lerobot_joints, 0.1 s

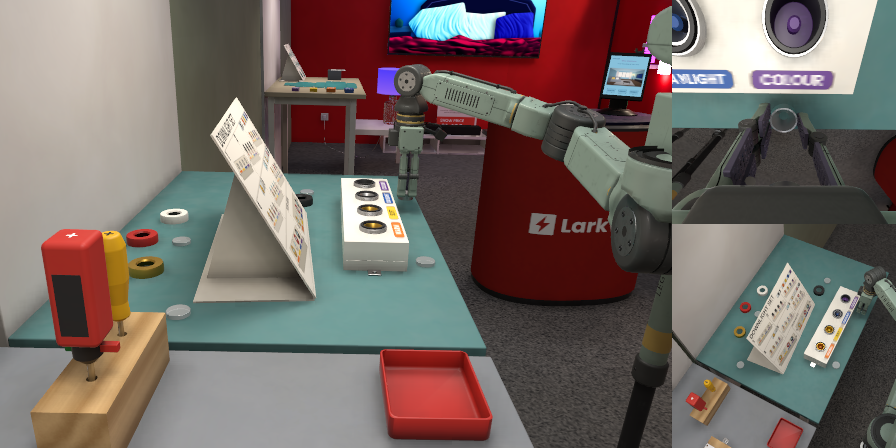R joints 97 100 -83 64 96 -101 -32, 501 -571 58, 0 0 -100, 1 -100 0, 34. Torso joints 604. Base. Camera 677 686 413, -1 -94 -34, -100 0 3
{"j1.pos": 96.7, "j2.pos": 100.2, "j3.pos": -82.5, "j4.pos": 63.6, "j5.pos": 95.9, "j6.pos": -101.2, "j7.pos": -32.3, "grip.pos": 28, "t1.pos": 604.0, "forward.pos": 0.0, "left.pos": 0.0, "turn_left.pos": 0.0}

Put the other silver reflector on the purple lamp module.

{"j1.pos": 95.2, "j2.pos": 103.0, "j3.pos": -80.5, "j4.pos": 60.9, "j5.pos": 97.0, "j6.pos": -104.6, "j7.pos": -32.8, "grip.pos": 23, "t1.pos": 603.9, "forward.pos": 0.3, "left.pos": -0.1, "turn_left.pos": 0.0}
